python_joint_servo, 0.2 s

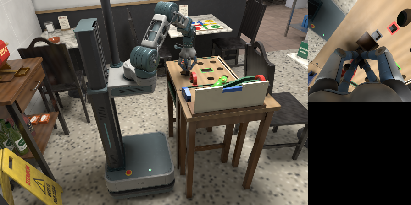R joints 71 -117 41 91 -2 48 48, 414 167 58, 0 3 -100, 100 0 0, 18, tips 0 -18 157, 19 0 153, 0 19 156, -15 0 156. Torso joints 594. Base. Camera 71 -1176 761, 6 81 -58, 99 -12 -6
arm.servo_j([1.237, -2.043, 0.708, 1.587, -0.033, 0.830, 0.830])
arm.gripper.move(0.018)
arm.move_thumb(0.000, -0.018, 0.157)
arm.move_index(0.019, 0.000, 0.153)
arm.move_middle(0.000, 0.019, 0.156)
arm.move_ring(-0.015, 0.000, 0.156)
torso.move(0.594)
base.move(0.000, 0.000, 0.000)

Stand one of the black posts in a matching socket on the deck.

arm.servo_j([1.241, -2.042, 0.733, 1.598, -0.040, 0.787, 0.830])
arm.gripper.move(0.003)
arm.move_thumb(0.000, -0.004, 0.148)
arm.move_index(0.010, 0.001, 0.148)
arm.move_middle(-0.002, -0.002, 0.144)
arm.move_ring(0.001, 0.002, 0.147)
